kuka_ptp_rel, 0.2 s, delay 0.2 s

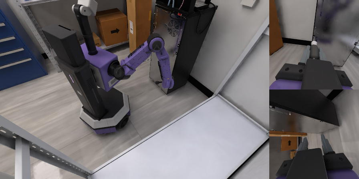R joints 144 26 -44 123 -100 76 56, 440 -445 492, 80 32 -50, -21 -64 -74, 47. L joints 33 28 98 85 -87 53 -75, 563 13 344, 92 -38 0, -38 -92 -5, 29. Torso joints 302. Base. Camera -403 -727 1312, 51 41 -76, 60 -80 -3

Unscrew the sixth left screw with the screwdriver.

L: PTP_REL {A1 0.01, A2 0.08, A3 0.06, A4 0.18, A5 0.14, A6 -0.04, A7 -0.16}
L: GRIP(19.7)
SET_torso({t1 -17.8})
